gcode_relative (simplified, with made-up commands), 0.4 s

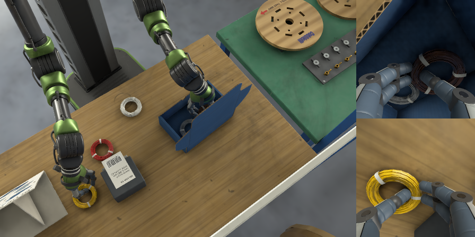R 605 -433 18, 14 8 -99, -46 89 0, 13, tips 0 -16 145, 12 14 146, -12 15 146. L 669 66 39, 10 -11 -99, 75 66 0, 11, tips 0 15 145, 12 -13 146, -12 -13 147. Base. Camera 1024 -372 1217, -30 28 -91, 67 74 0

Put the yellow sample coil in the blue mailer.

T1 G91 G1 X-0.3 Y0.4 Z0.3 A0.0 B0.0 C0.0 S0.0
T2 G91 G1 X0.3 Y0.1 Z-5.8 A0.0 B0.0 C0.0 S0.0
